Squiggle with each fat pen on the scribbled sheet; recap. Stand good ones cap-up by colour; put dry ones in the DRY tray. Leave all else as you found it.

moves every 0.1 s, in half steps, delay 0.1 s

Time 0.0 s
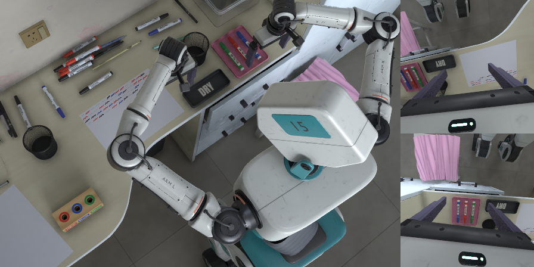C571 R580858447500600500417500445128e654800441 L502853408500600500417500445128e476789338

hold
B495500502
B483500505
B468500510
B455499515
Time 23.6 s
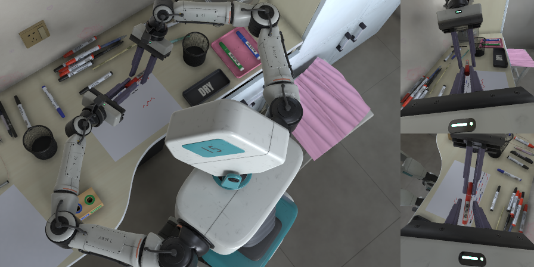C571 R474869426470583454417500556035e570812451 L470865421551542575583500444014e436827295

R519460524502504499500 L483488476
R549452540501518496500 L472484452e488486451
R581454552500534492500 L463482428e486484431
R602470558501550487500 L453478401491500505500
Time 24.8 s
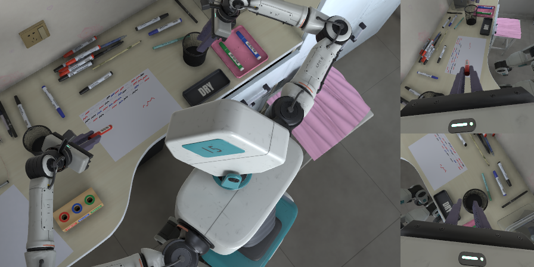C571 R532861459465594495513511599035e627809437 L444849362532580552587497451014e437797253

R618530556501566481500e551512454 L452484389460494522500
R617538554501566481500e542514459 L452490391460494522500
R612544551501566481500 L453494393460494522500
R593546542500556485500 L453500393460494522500
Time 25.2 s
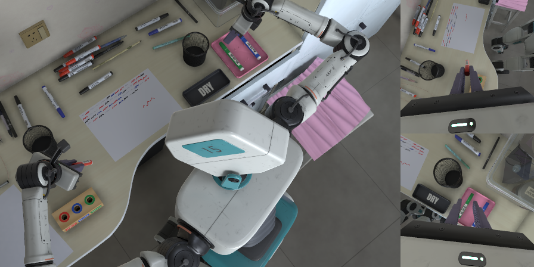C571 R557869471480597510561505579035e638811428 L434846339516595528589498455014e441792246

R569546530501540489500 L454508397462494519500
R540540518500522494500 L460516410468496518500e509492487
R519532507 L466520426475496513500
R507518504 L477522450486498508500
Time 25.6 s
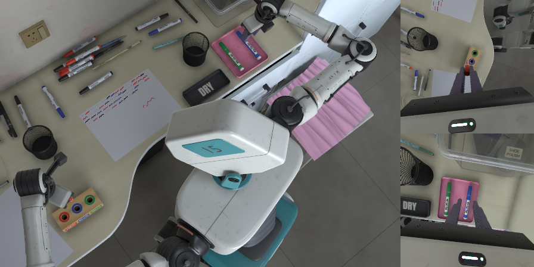C571 R570878477489598513579501561035e640811425 L425848318502600504591500458014e443791242

L488522472
L492516488498500501500
L496506495
hold
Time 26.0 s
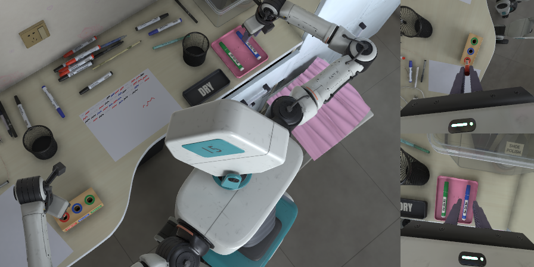C571 R571880477489598514579501561035e640811425 L422852312500600500591500459014e443793240

hold
L500500500
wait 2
R499524498 L502512499
R497548497 L502522499
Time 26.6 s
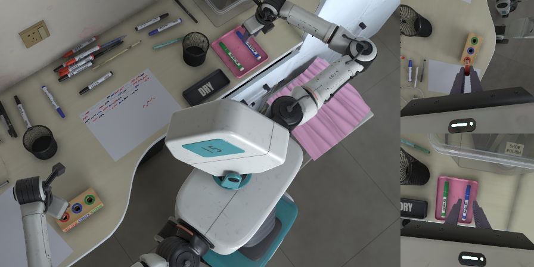C571 R571881477489598514579500561035e640810425 L422853312500600500591500459014e443793240

R498550499 L500526500
R498540501502502499500 L500522500
R499530498 L500524500
R499520498500500500500 L500528500
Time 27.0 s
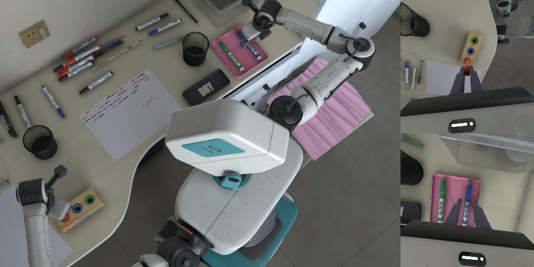C571 R570890476490598514580500560035e639810426 L423858312500600500591500459014e443795240

R500510500 L500532500
L500532500
L500526500
L500518500
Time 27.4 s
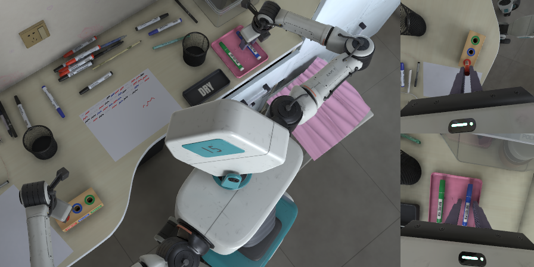C571 R570892476489598514580500560035e639810427 L422865312500600500591500459014e443797240

L500510500
hold
hold
R500500500500500500466 L500500500500500500520
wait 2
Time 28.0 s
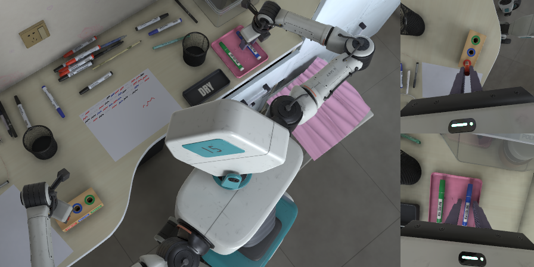C571 R570892476489598514580500560035e639810427 L423866312500600500591500459014e443798240

hold
hold
hold
R500484500 L500484500
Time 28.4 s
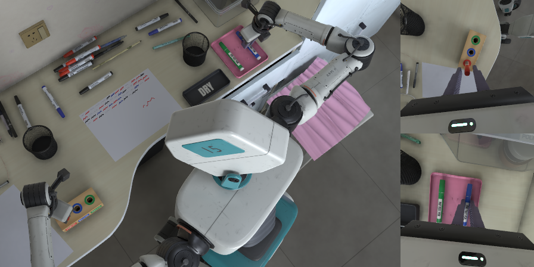C571 R570892476489598514580500560015e639810426 L423866312500600500591500459034e443798240

R498452499e506508492 L500456500
R493420496501494502500e508510491 L506442515504500499500
R483396492499482504500e503506497 L520446540511500495500e496478516
R471384485498468507500e497504503 L530460562516502489500e493478521
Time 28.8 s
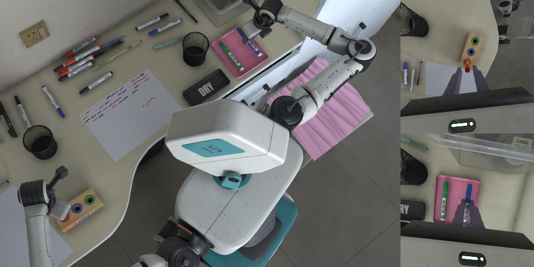C571 R570882476488598514579500562014e640811425 L423858313500600501591500459034e443796240

R458384477499458511500e487504514 L537476577521504488500
R446390470499454513500 L541490584525504487500
R436398464499452513500 L541496584527504486500
R423408458498450513500 L541500584527504486500
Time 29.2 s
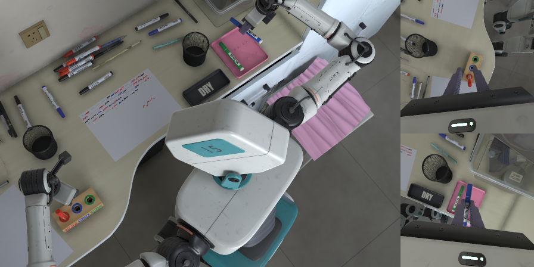C571 R559854470476597508554506584014e636811429 L432852331511598518590499457034e440793246

R413420452498452513500 L541502586527504484500
R406432448499452513500 L543502585527504484500e489506526
R401446445499452513500 L541504584527504486500
R396460441500452515500 L540504582527504486500
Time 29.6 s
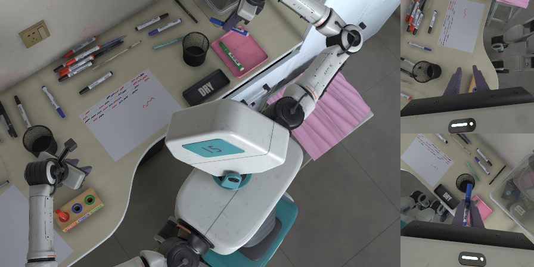C571 R540838460466594497519510598014e624807439 L441853350522591536588497453034e438795252

R391474440498452515500 L540506582527504486500
R391488438498452515500 L540506582527504486500
R393502437500452515500e429482529 L540508582527504486500
R395516439500452515500e428484525 L540508582527504486500
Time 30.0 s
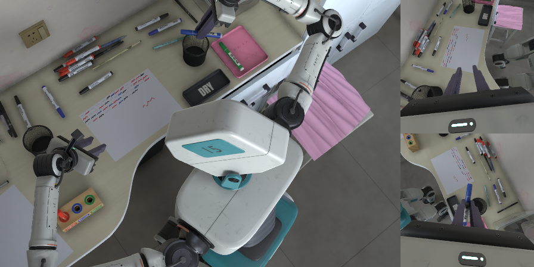C571 R519833448461591484485511598014e612804446 L449854366531581550587497450034e436799257

R397528438500454515500 L542508582527504486500
R404546440498454515500 L540510580527502486500
R411562444498452515500 L540510580525502487500e492540544
R421578450500452515500 L542510580525504487500e495546549
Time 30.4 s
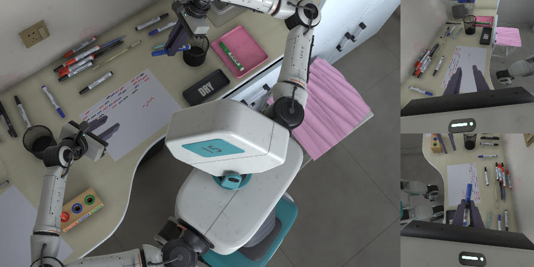C571 R495840432461586467446508584014e590804452 L459856386542563565585498447034e433808269

R435594456500454515500 L541512578527504486500e499558546
R453596466499458513500 L537512571525502487500
R471588477501466510500 L531512558519502488500
R486568487502480506500 L525510543513502494500
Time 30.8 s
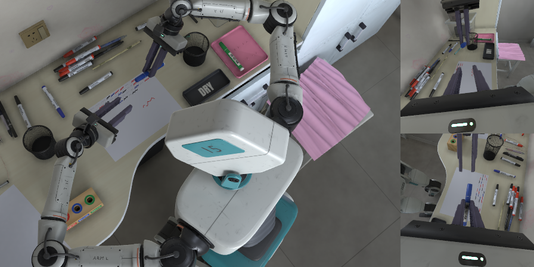C571 R482857424466583455423503563014e580810452 L467858401549548573583499445034e433818277

R494546493501492504500 L516508527506500498500
R497526497 L508506514
L504504505
R500504500
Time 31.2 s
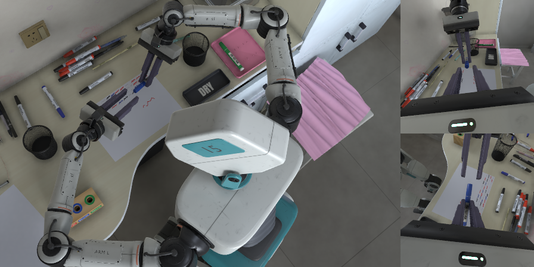C571 R480868422468582452417500556014e577815452 L471860408551542575583500444034e434823282

L500500500
hold
hold
L511510516
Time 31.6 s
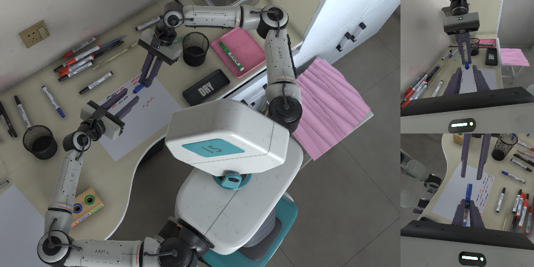C571 R480869422468582452417500556014e577815452 L471860408550542575583500444034e434823282

L522520533
L526522538
L522518533
L515514523
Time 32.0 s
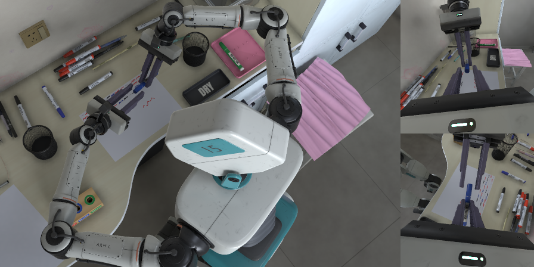C571 R480869422468582452417500556014e577815452 L476864415551542575583500444034e435825290

L508510514500500500466
L504504507
hold
hold
